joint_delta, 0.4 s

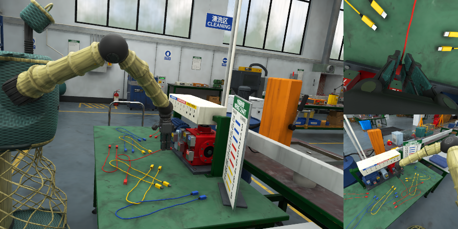R joints 124 33 34 99 -68 -50 46, 795 -238 89, 10 0 -99, -1 100 0, 13. Torso joints 578. Base. Camera 389 -1522 533, 31 93 -18, 95 -29 10

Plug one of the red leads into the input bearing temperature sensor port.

R493494505485508497487487 B500500500
